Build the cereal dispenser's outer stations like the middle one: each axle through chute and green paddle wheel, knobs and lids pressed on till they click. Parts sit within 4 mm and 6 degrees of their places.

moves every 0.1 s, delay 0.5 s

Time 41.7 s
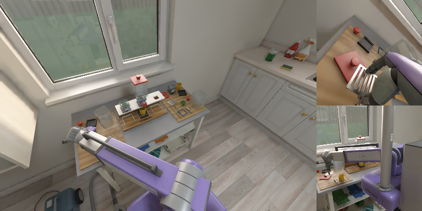C545 R385694370507600497474505597050t515516622i523575623m506584623r492528564l483531557e414639335

hold
hold
hold
hold
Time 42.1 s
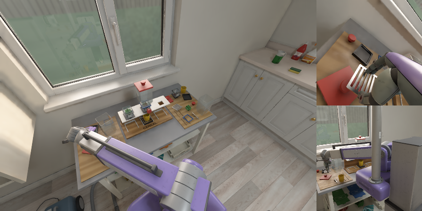C545 R387696372507600496475506597050t515516622i523575623m506584623r492528564l483531557e416640336

hold
hold
R489498507
R477498516
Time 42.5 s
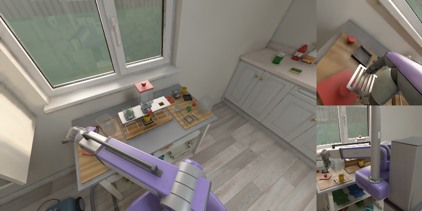C545 R385692366507600497474505596050t515516622i523575623m506584623r492528564l483531557e415636331

R469498528
R471499536500501500500
R479501544500502500500
R487505547
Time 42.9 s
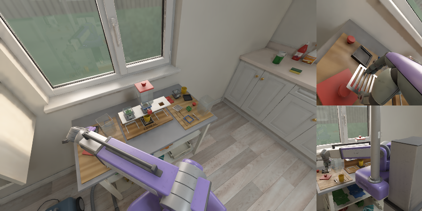C545 R384692367507600496474505596050t515516622i523575623m506584623r492528564l483531557e414636331

R493512541
R496518531501498501500
R498520516
R500518506
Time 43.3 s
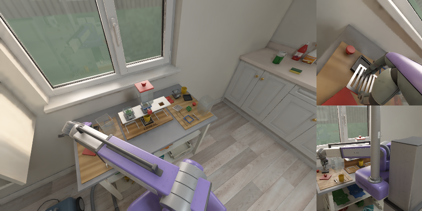C545 R374692377508600496475506597050t515516622i523575623m506584623r492528564l483531557e404637339

R501511500
hold
hold
R501498500
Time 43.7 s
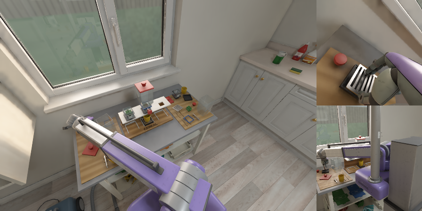C545 R371698392508600496475506597050t515516622i523575623m506584623r492528564l483531557e398641354

hold
hold
hold
R501498499
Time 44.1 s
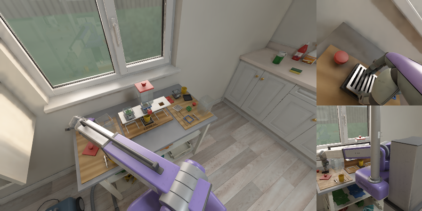C545 R371702393507600497474505596050t515516622i523575623m506584623r492528564l483531557e399645355

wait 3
R502499500500500501500
R503501499499501503500
R504503498499501504500
R504503498499501504500
R503503499500500503500
R502503500
R500503500
R498501502
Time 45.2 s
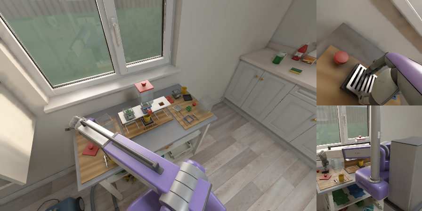C545 R371702393506600496474505597050t515516622i523575623m506584623r492528564l483531557e399645355

R498500502501500502500
R500500501501500503500
R502501499502500504500
R503502498503500505500
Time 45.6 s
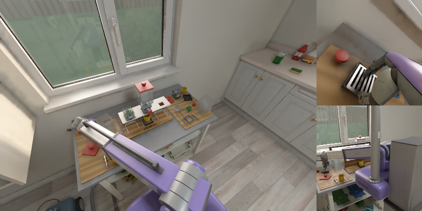C545 R371704392502600496475505597050t515516622i523575623m506584623r492528564l483531557e402647355

hold
R502502499501500502500
hold
hold
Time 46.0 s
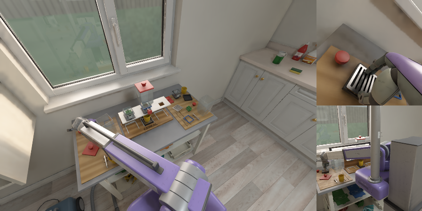C545 R370705393500600497475503597050t515516622i523575623m506584623r492528564l483531557e402648355

R501499500
hold
hold
hold
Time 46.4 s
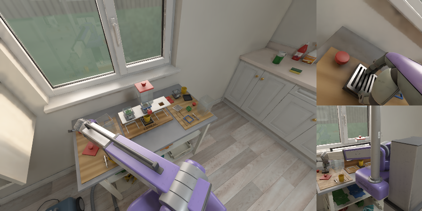C545 R370705393495600499474500597049t516516621i523575623m506585623r492528564l483531557e404649354

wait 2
Rt500507499
R501499500500500501500t500502500i500504500m500495499r500500503l501500505
Rt500495500i500509500m500499500r500501506l500501511
R501500500500500500500t500492500i500511500m500502500r499503512l500501508
Rt500492500m500503500l500501505
R501499500500500500500t499493500r499502506l500501502
Rt500498500m500501500l500501505
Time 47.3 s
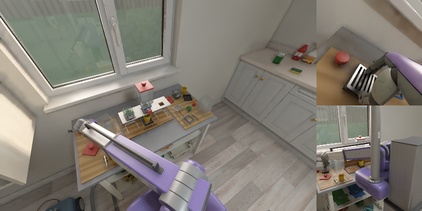C545 R370705392495600499475500597049t515516621i523575623m506585623r492528564l483531557e404649353

R502497500500500500500
R502491500
R501484500
R501480500
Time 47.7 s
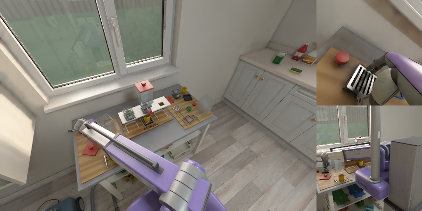C545 R370705392495600499474500597062t515510622i523586623m506586623r491531575l482531565e404650353

R501481500
R501487500
hold
hold
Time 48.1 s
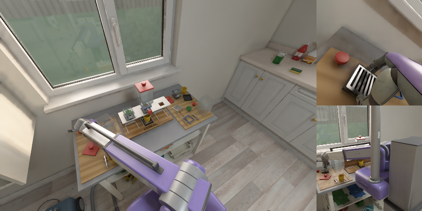C545 R370704392495600499474500597065t515508622i523587623m506587623r491532578l482532570e404649353

hold
R502507497504500501500
R503514495507500502500
R502518494507500502500
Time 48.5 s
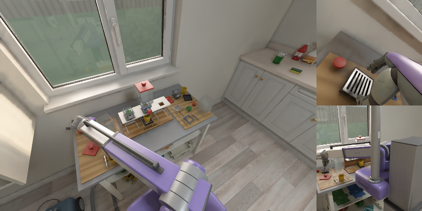C545 R370698393495600499475500597065t515508622i523587623m506587623r491532578l482532570e404643353

R501515498505500502500
R501509502
R501504504
R500500505
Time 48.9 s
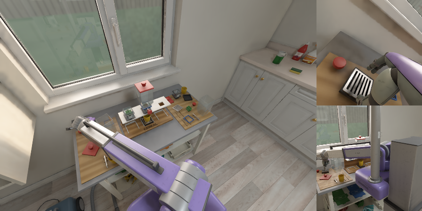C545 R370699392495600502475497597065t515508622i523587623m506587623r491532578l482532570e404644353

R500499505
hold
hold
R501499500
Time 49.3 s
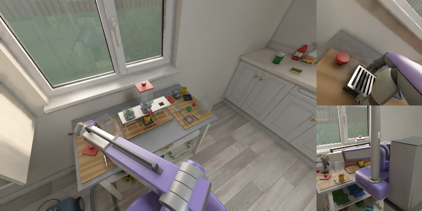C545 R371705392493599508475491596065t515508622i523587623m506587623r491532578l482532570e406651349

hold
hold
R501485500t500496500i500505499m500505500
R502470500500501500500t500492500i500508498m500508500
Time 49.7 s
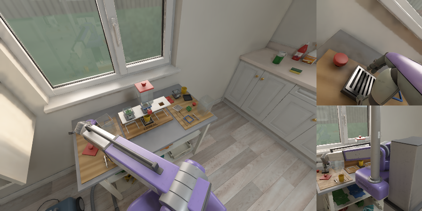C545 R370705393493599507475491596065t515508622i523587623m506587623r491532578l482532570e405651351

R504455501500505501500t500489500i500510498m500511500
R508449502499509501500t500489500i500510498m500511500
R513447503498513501500t500489500i500509497m500511500
R520448502497517501500
R528452501497519501500t500496500
R535455499497522501500
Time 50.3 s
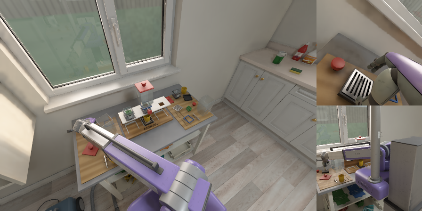C545 R370698394493599508476491597076t515502622i523593622m506593623r491532578l482532570e405647350

R541462497496524501500
R544468495496526500500
R548475494495529499500
R547483493495531497500
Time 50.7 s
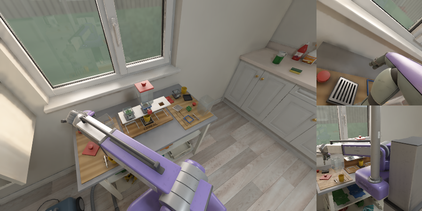C545 R376678394492600506494493600093t515490622i523603619m506605623r491532578l482532570e406630350

R539492493496533496500
R528499493497532494500
R515509496498523495500
R506515499498512497500
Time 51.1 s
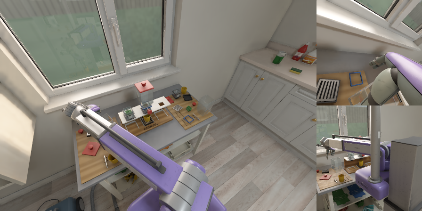C545 R391664393493600503527499596093t515490622i523603619m506605623r491532578l482532570e411616349

R502512500
R501505500
R501500500500500499500
hold
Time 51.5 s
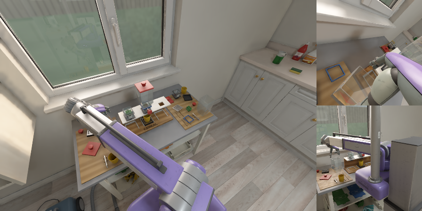C545 R405661390498600501563501577093t515490622i523603619m506605623r491532578l482532570e412612351

hold
R502508500500502500500
R502516500500503501500
R502518500500503501500
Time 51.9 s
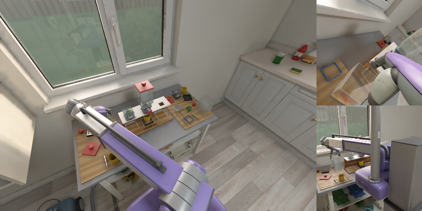C545 R405665390500600499568501573093t515490622i523603619m506605623r491532578l482532570e410615353

R502515500500502500500
R502508500500502500500
hold
hold
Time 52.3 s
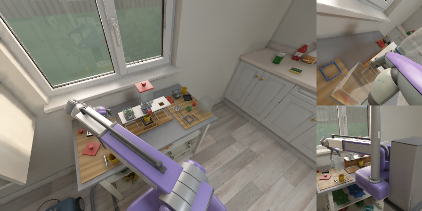C545 R405667390500600499569500572093t515490622i523603619m506605623r491532578l482532570e409616353

hold
Rt500505500i500497501m500496500
Rt500506500i500496501m500495500
Rt500506500i500496501m500495500
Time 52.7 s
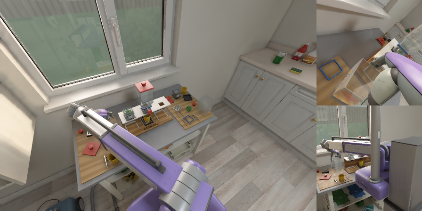C545 R405672390500600500572500570093t515490622i523603619m506605623r491532578l482532570e409621353

Rt500506500m500495500
Rt500506500m500495500
Rt500501500i500504499m500495500
Rt500502500i500503499m500499500
Rt500516501i500495502m500492501r500499497l500500499
Rt501531498i500487503m500484500r501499496l501499497
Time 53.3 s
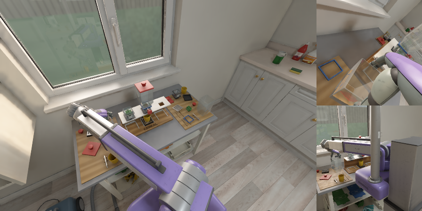C545 R406672390500600500572500570089t515496622i523600620m506600623r491532578l482532570e409621354

Rt502541495i499482504m500477499l502499496
Rr500499496l502500496
Rt502540494i499482503m499476498r500499496l502500496
Ri499483503r500499496l501499496
Rr500499496l501499496
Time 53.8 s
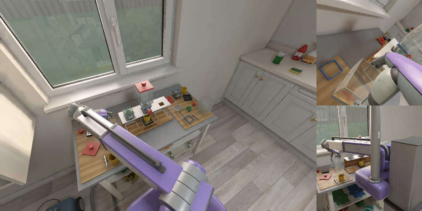C545 R405672390500600500572500570087t515499622i523602620m506598623r491532578l482532569e409621354

Rr500499496l500499496
R501498500
R501488500r500499496l500500498
R501477500500498500500
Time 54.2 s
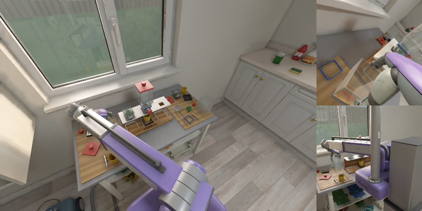C545 R405672390500600500572500570083t515500622i523600620m506597623r492530574l484531564e409621354

R501471499496489501500r500500496l500501499
R502473498491479502500
R502479497489471503500r500500496l500501499
R502485496491467503500
